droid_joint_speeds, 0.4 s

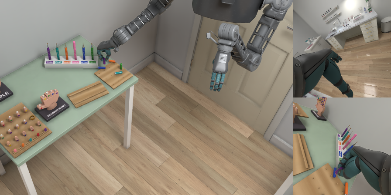R joints -38 14 35 118 -5 -83 79, 190 -599 866, 1 0 -100, -16 -99 0, 4, tips 15 36 124, 24 55 126, 7 56 126, -10 40 59. L joints 25 -9 -37 120 -16 -115 29, 459 -3 1137, 0 0 -100, -100 0 0, 96, tips 15 12 123, 21 -106 124, 4 -106 125, -13 -107 122. Torso joints 466. Base. Camera 1638 -170 2301, -65 -7 -76, -19 98 7

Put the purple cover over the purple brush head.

[0.00, 0.01, 0.02, 0.03, 0.02, -0.03, -0.01, 1.00, 0.000, 0.000, 0.000, 0.000, 0.000, 0.000, 0.000, 0.000, 0.000, 0.000, 0.003, -0.006, 0.00, 0.00, 0.00, 0.00, 0.00, 0.00, 0.00, 0.00, 0.000, 0.000, 0.000, 0.000, 0.000, 0.000, 0.000, 0.000, 0.000, 0.000, 0.000, 0.000, 0.000, 0.000, 0.000, 0.000]
